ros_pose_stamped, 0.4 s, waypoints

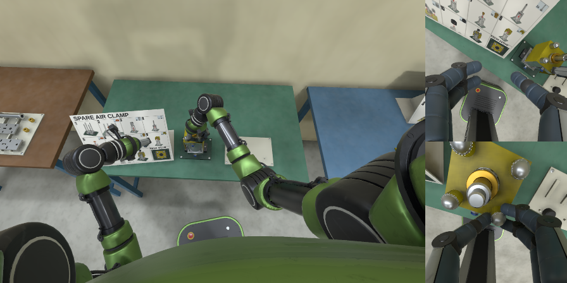R 521 -27 191, 1 -4 -100, 24 -97 4, 9, tips 0 -13 144, 12 14 146, -12 11 146. L 441 203 342, 40 -2 -92, 29 -95 14, 39, tips 0 29 146, 12 -27 146, -12 -28 146. Base. Camera 93 -11 1001, 44 -8 -89, -19 -98 0
right_pose: {position: {x: 0.5215, y: -0.0272, z: 0.1907}, orientation: {x: 0.993, y: 0.119, z: 0.003, w: 0.021}}
right_gripper: {position: 0.0088}
right_thumb: {thumb_x: 0.0000, thumb_y: -0.0133, thumb_z: 0.1445}
right_index: {index_x: 0.0115, index_y: 0.0143, index_z: 0.1459}
right_middle: {middle_x: -0.0115, middle_y: 0.0111, middle_z: 0.1461}
left_pose: {position: {x: 0.4410, y: 0.2029, z: 0.3417}, orientation: {x: 0.966, y: 0.157, z: 0.201, w: 0.042}}
left_gripper: {position: 0.0393}
left_thumb: {thumb_x: 0.0000, thumb_y: 0.0288, thumb_z: 0.1457}
left_index: {index_x: 0.0115, index_y: -0.0274, index_z: 0.1463}
left_middle: {middle_x: -0.0115, middle_y: -0.0279, middle_z: 0.1465}
base: {forward: 0.0000, left: 0.0000, turn_left: 0.000}

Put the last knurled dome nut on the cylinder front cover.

right_pose: {position: {x: 0.5236, y: -0.0304, z: 0.1898}, orientation: {x: 0.993, y: 0.115, z: 0.003, w: 0.017}}
right_gripper: {position: 0.0136}
right_thumb: {thumb_x: 0.0000, thumb_y: -0.0161, thumb_z: 0.1446}
right_index: {index_x: 0.0115, index_y: 0.0171, index_z: 0.1457}
right_middle: {middle_x: -0.0115, middle_y: 0.0141, middle_z: 0.1464}
left_pose: {position: {x: 0.4417, y: 0.2030, z: 0.3414}, orientation: {x: 0.966, y: 0.157, z: 0.201, w: 0.042}}
left_gripper: {position: 0.0399}
left_thumb: {thumb_x: 0.0000, thumb_y: 0.0289, thumb_z: 0.1457}
left_index: {index_x: 0.0115, index_y: -0.0273, index_z: 0.1462}
left_middle: {middle_x: -0.0115, middle_y: -0.0286, middle_z: 0.1467}
base: {forward: -0.0001, left: 0.0000, turn_left: 0.000}
